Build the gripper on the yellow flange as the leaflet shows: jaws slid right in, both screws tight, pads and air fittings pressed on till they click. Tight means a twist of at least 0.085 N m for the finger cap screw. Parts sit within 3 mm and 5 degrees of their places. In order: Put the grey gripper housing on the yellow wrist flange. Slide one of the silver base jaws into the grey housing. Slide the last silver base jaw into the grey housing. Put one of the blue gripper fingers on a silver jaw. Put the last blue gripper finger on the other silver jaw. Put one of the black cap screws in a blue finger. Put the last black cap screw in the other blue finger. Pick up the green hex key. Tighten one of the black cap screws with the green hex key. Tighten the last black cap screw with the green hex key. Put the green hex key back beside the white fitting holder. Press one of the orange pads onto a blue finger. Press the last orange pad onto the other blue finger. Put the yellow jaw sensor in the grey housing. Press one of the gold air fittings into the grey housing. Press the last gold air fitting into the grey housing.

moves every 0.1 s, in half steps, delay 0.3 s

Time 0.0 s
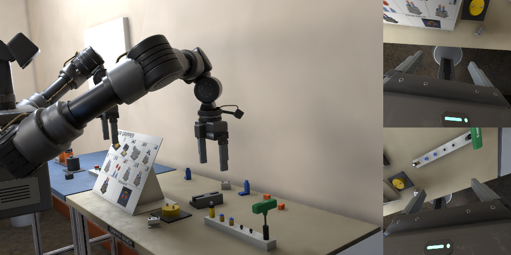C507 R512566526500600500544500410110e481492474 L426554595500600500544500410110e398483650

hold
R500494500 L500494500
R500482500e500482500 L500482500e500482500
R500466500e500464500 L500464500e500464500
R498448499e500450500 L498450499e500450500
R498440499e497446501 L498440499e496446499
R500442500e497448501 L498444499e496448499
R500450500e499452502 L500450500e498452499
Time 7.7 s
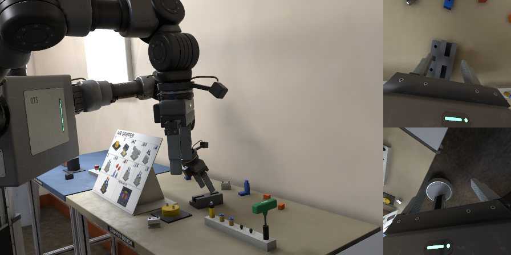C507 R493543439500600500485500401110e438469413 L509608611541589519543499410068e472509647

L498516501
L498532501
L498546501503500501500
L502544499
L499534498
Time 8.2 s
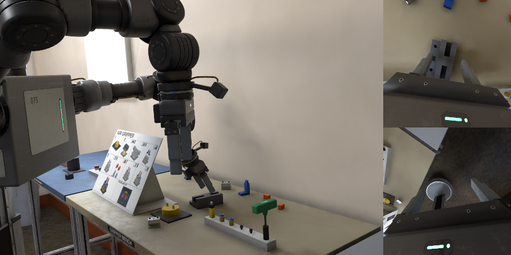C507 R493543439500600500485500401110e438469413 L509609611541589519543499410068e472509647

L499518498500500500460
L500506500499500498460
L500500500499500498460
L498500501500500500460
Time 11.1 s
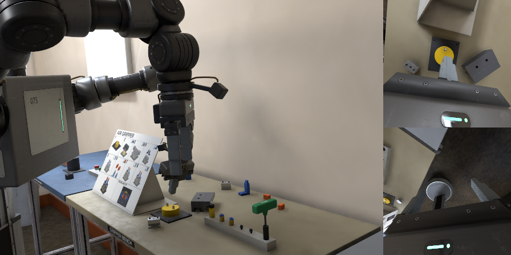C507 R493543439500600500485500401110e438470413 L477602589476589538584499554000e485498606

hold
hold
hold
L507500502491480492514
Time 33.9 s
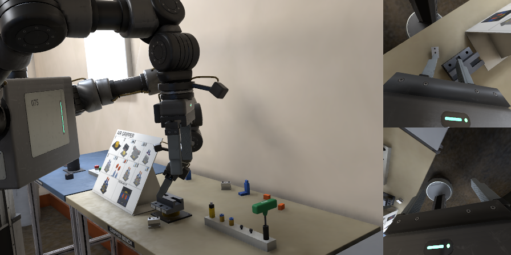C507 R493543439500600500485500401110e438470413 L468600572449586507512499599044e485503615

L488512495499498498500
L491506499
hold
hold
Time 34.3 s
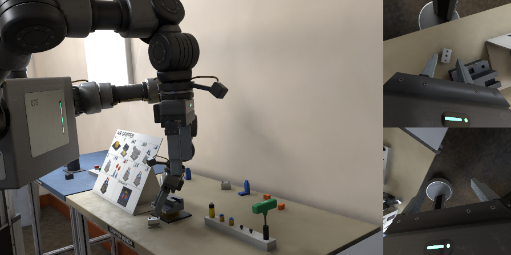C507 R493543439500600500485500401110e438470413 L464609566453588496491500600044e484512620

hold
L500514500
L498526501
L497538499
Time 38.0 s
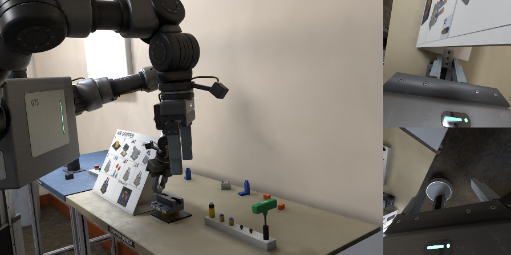C507 R494543439500600500485500401110e438470413 L463603606472588538581500559024e481498623

L500500500
hold
hold
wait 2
L501498497
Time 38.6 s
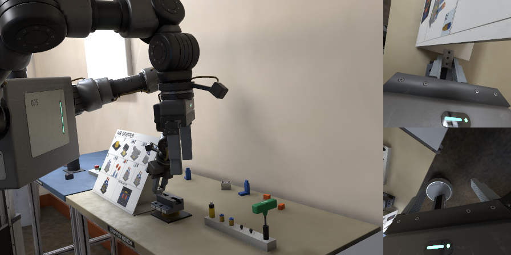C507 R493543439500600500485500401110e438470413 L463604605472588538581500559024e482500622

L505498494
L506498492
L507498489
L507498489
L507498489
L507500489
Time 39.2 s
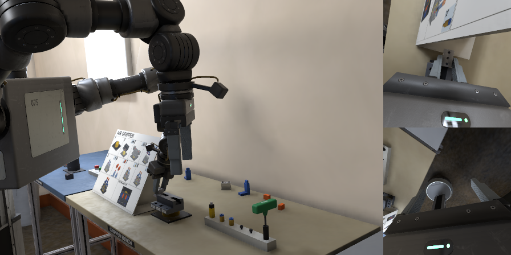C507 R493543439500600500485500401110e438470413 L464604604472588537581500559024e482500622

L507500489
L507500489
L507498489500502500500
L509498489
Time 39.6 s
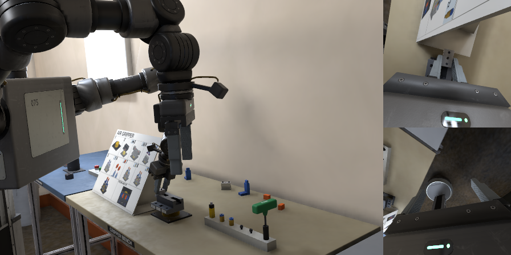C507 R493543439500600500485500401110e438470413 L465604602472588538581500559024e483500620

L509498489
L507500489
L507500489
L507498489
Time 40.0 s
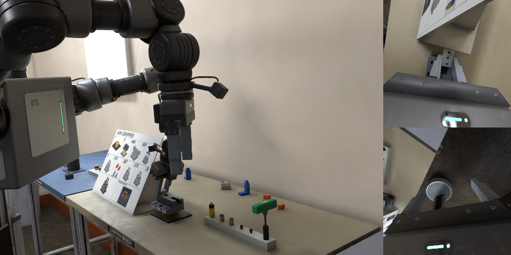C507 R493543439500600500485500401110e438470413 L467604600472588538581500559024e483500618

L507498487
L507500489
L507500489
L507500489
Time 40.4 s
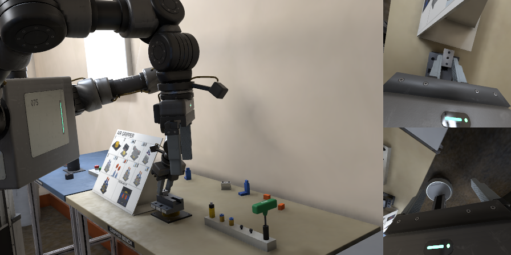C507 R493543439500600500485500401110e438470413 L468604598472588538581500559024e484500616

L507500489
L507500489
L506498492
hold
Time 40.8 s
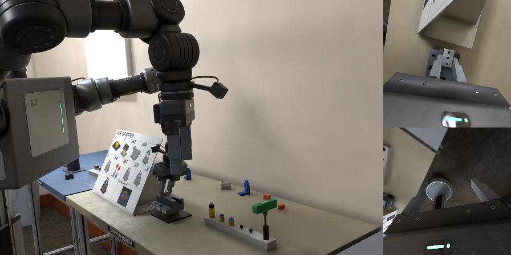C507 R493543439500600500485500401110e438470413 L470604596472588538581500559024e484500614

L504500492
hold
hold
L503500495
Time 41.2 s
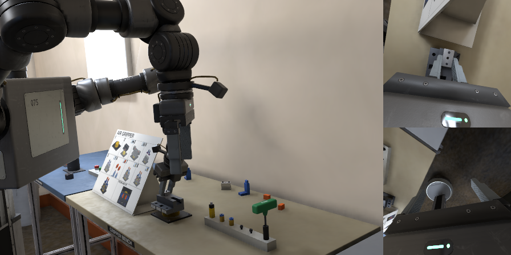C507 R493543439500600500485500401110e438470413 L470604596472588538581500559024e485500612

L499500498497500499515
L500500500497500499512
hold
hold
hold
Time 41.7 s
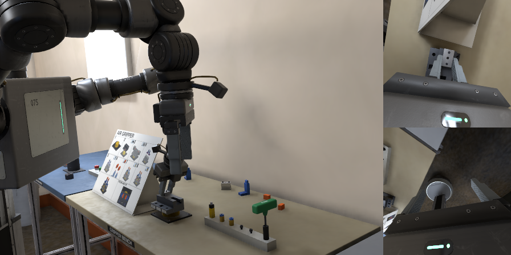C507 R493543439500600500485500401110e438470413 L470604596472588539581500559024e485500612

L500496500
L500490500
L500480500e496480495
L497472499500496500503
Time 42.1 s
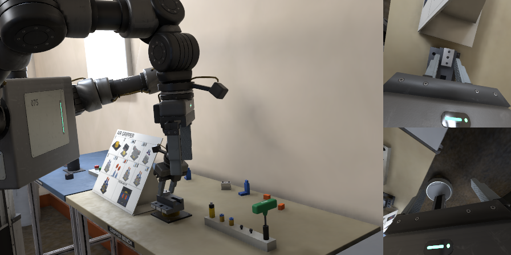C507 R493543439500600500485500401110e438470413 L470604596473588538581500559036e485500613

L499462496497472499500
L498458492494444495504
L499466490493416492500
L498482488495402489500
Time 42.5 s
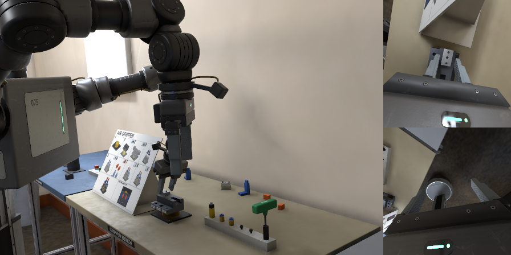C507 R493543439500600500485500401110e438470413 L470601596472588538581500559036e484497613

L505496490495394489500
L513502494496394489500e458522599
L528506504498392488500e451520599
L544506514502394487504
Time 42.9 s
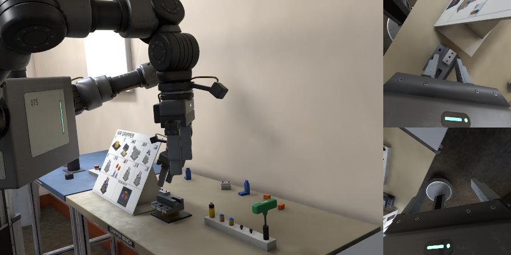C507 R493543439500600500485500401110e438470413 L470595594463591519545500589040e479495627

L563510528504394486500
L580514542507394487500
L598518558507394489500
L609520569510394491500e471520541
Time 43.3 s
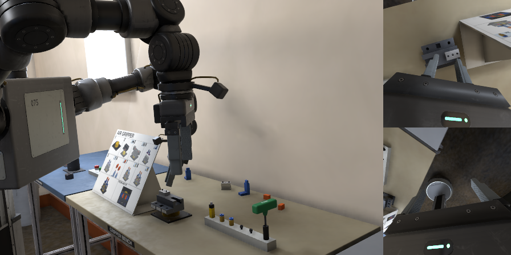C507 R493543439500600500485500401110e438470413 L475595594467594493477500597040e471499645

L615520579512396492500e481514525
L615518586515396493500
L606518591515394495500
L592514595514394498500
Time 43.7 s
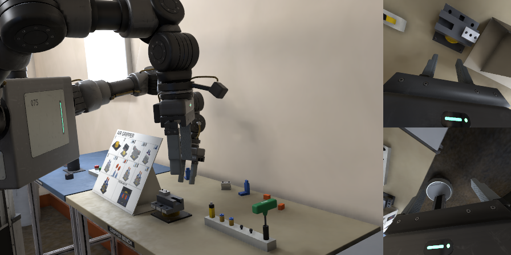C507 R493543439500600500485500401110e438470413 L492599604484597480420499560044e463504657

L576512598515394500500
L564508599513394502500e505512496
L550504600514394506500e508508493
L538504601513394508500e513508488
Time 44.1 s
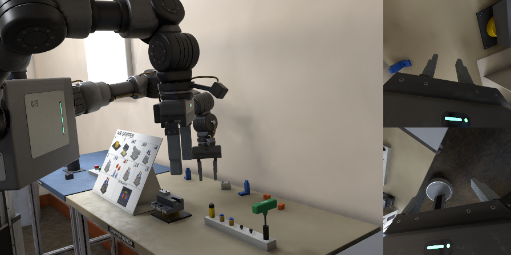C507 R493543439500600500485500401110e438470414 L512602621500599483400499495044e462507658

L531506599512394511500
L528512596509398510500
L529524579507416508500
L527532559504440507500
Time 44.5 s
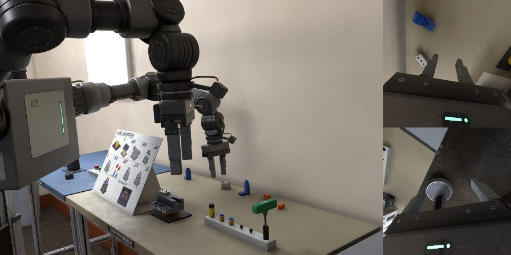C507 R493543439500600500485500401110e438470414 L522603640505600493427499432044e463510657

L522530529504468505500
L514522510
L508514500
L504508499
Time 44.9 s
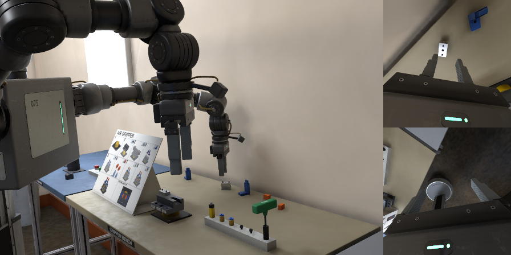C507 R493543439500600500485500401110e438470413 L527607656501600499475499403044e469516650

L502504499
hold
hold
hold
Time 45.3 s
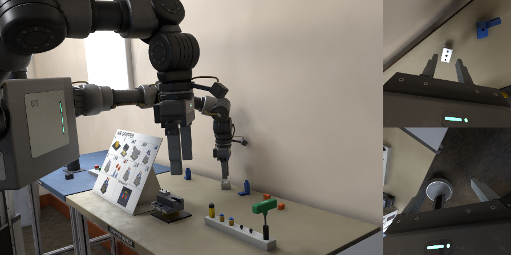C507 R493543439500600500485500401110e438470413 L529610657500600500481500402044e472519646

hold
hold
L499512503
L499526503
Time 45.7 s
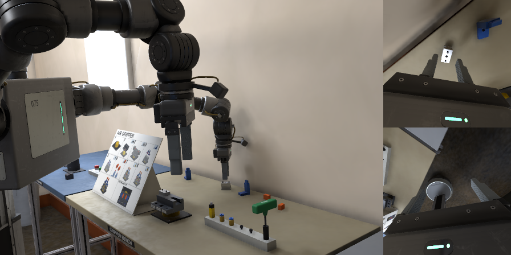C507 R493543439500600500485500401110e438470414 L529610657500600500481500402044e473520645

L498538501
L502538499
L500528500
L500516500
hold
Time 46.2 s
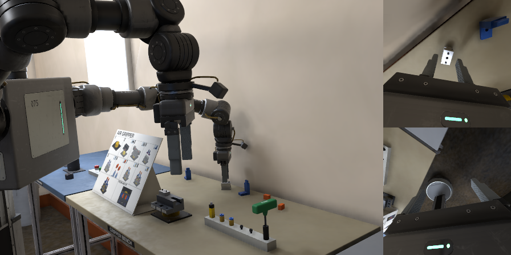C507 R493543439500600500485500401110e438470414 L529614657500600500480500402044e473522645

L500502500497500499460
L500498500497500499460
L500500500500500500460
L500500500500500500463
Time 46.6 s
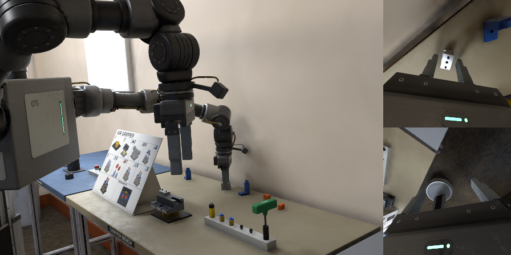C507 R493543439500600500485500401110e438470413 L529618657500600500480500402044e474525643

hold
L500500500500500500500
L499496498
L495484491500502500500
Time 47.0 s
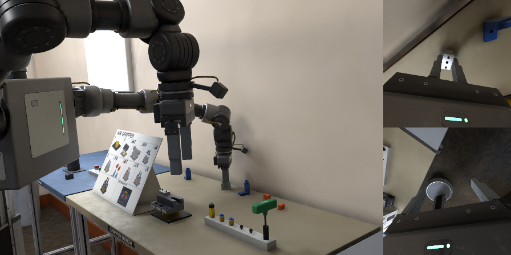C507 R493543439500600500485500401110e438470414 L529618657500600500480500402024e473525643

L491466478500506500500
L478452448500512500500
L465444415500520500500e472444544
L454448391500526500500e475448539
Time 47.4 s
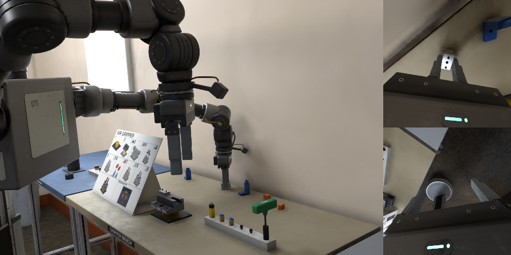C507 R494543439500600500485500401110e438470413 L529618657500600500480500402024e473525644

Re499496498 L449454378500528500500e484460522
L446466372498530501500e492472509
L447470370499530503500
L447474370499530503500
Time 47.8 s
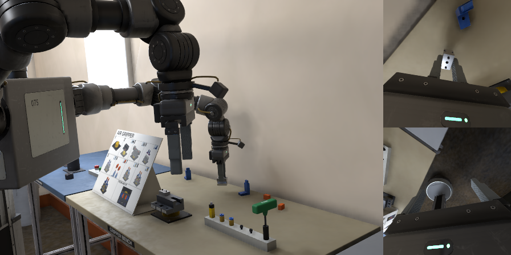C507 R493543439500600500485500401110e438470413 L524609643500600500469500405024e468515652

L446476368501530502500e523478468
L444478367500532500500e529470453
L442478367498532501500e534468441
L440482368499532503500
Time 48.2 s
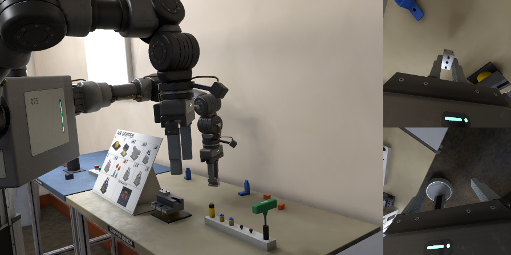C507 R493543439500600500485500401110e438470413 L514603619500600500452500413024e468511652

L437488371499530503500
L434498376501532502500
L431506385500530500500
L436522422500524500500
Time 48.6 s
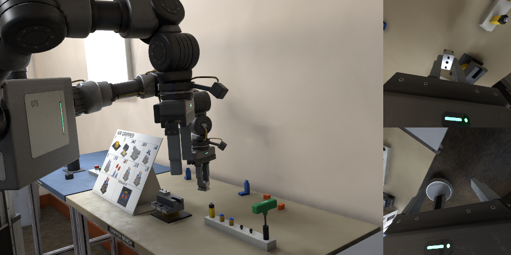C507 R493543439500600500485500401110e438470414 L504599595501600500435500424024e474506642

L445532458498516501500e514520471
L463530495499508503500e503516497
L478520509
L491510511
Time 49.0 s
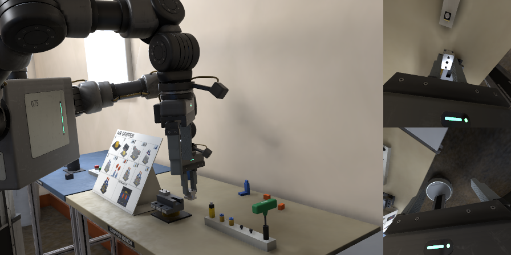C507 R493543439500600500485500401110e438470414 L491600574501600500422501438024e481507628

L496504508
L497500503
hold
hold
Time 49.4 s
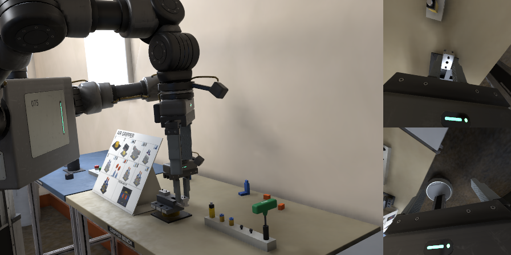C507 R493543439500600500485500401110e438470414 L486605574500600500419500441024e481510628

hold
hold
hold
hold
L499498503
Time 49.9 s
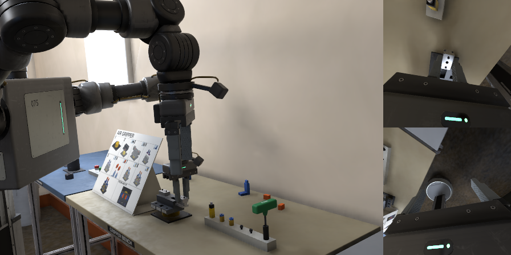C507 R493543439500600500485500401110e438470414 L486605574500600500419500441024e481510629

L497498505
L496500508
L494500508
L493500511
L491498511
L491498511
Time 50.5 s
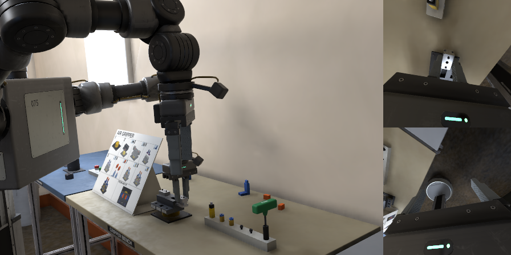C507 R493543439500600500485500401110e438470414 L486605575500600500419500441024e481510629

L493498511
L493498511
L493498511
L493498511
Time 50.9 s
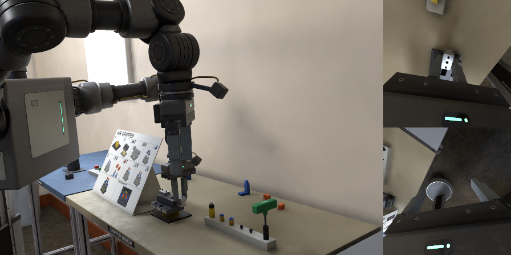C507 R493543439500600500485500401110e438470414 L484605577500600500419500441024e480510631

L493498511
L491498511
L491498511502502499500
L491498511
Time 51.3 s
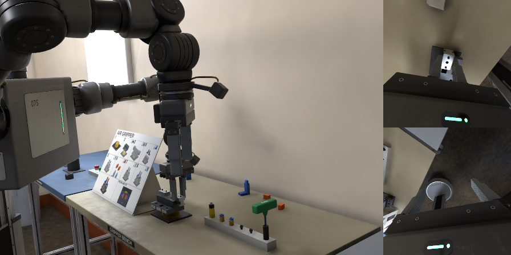C507 R493543439500600500485500401110e438470414 L483605579500600500419499441024e479510634

L492498509
L493498511
L493498511
L493498511
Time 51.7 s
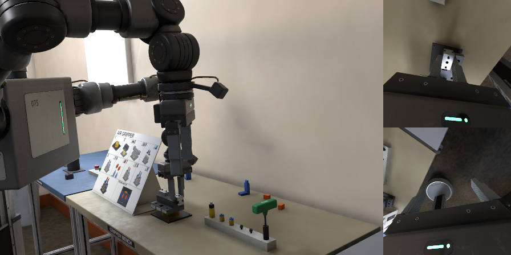C507 R493543439500600500485500401110e438470414 L481605581500600500419500441024e478510635

L493498511
L493498511
L493498511
L494498508
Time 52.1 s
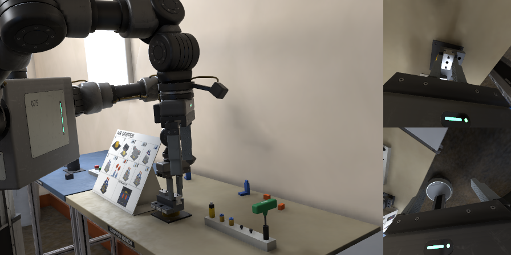C507 R493543439500600500485500401110e438470414 L480605583500600500419500441024e477510637

hold
hold
hold
L497500503
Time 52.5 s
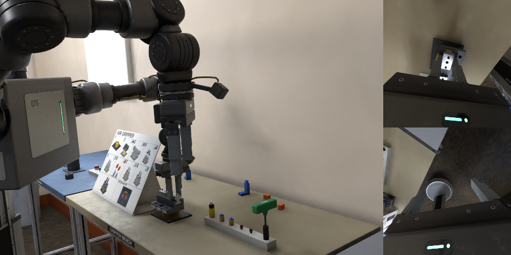C507 R494543439500600500485500401110e438470414 L479605584500600500419500441024e476510639

L498500501500500500514
L498500501500500500512
L498500501
L498500501503500501500
hold
L500496500
